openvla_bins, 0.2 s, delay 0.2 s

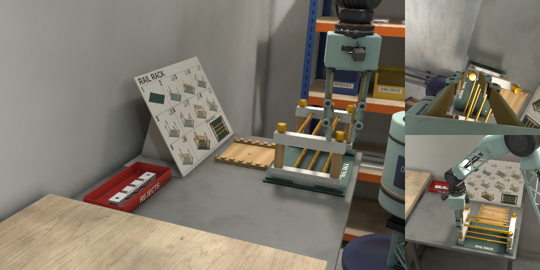R 349 -11 1143, -3 95 32, -97 -10 21, 42. Base. Camera 1316, 3 -95 -32

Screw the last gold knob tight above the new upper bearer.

128 118 124 128 128 128 61 128 128 128
